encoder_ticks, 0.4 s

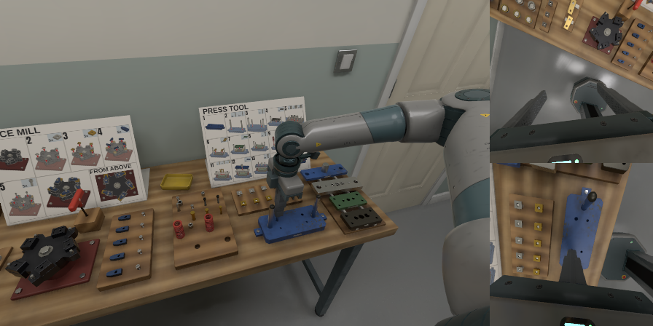R joints 99 58 -111 120 -93 75 -21, 512 -309 884, 1 1 -100, -99 13 -1, 0. L joints 110 75 -77 128 -65 111 -98, 389 403 1125, 0 0 -100, 41 -91 0, 128. Torso joints 680. Base. Camera 130 -32 1420, 73 -32 -60, -39 -92 0
3173,2703,788,3411,991,2906,1812,0,3294,2906,1170,3499,1307,3316,929,128,680,0,0,2048

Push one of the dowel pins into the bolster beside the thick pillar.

3179,2699,789,3408,1003,2914,1811,0,3296,2903,1171,3495,1308,3318,929,128,679,0,0,2048
